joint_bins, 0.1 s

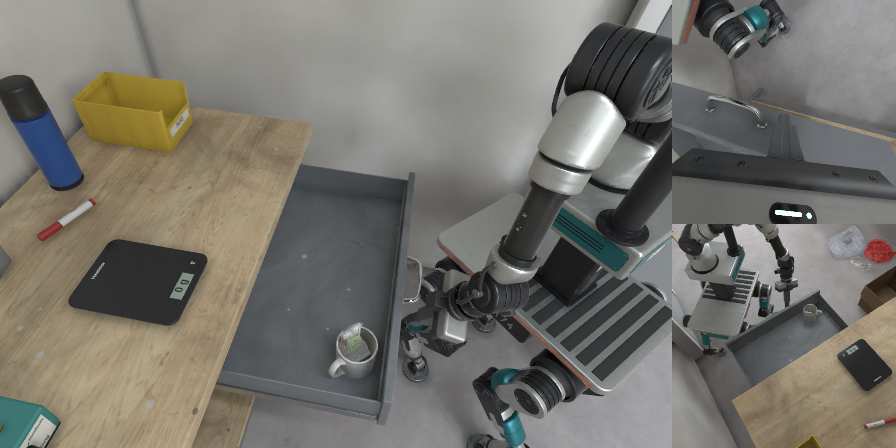R joints -96 56 5 108 -67 34 116, 62 460 59, 44 7 -90, -65 72 -26, 0. Torso joints 256. Camera -231 900 887, 55 -40 -73, -56 -83 3

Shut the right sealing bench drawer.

128 128 128 128 128 128 128 0 128
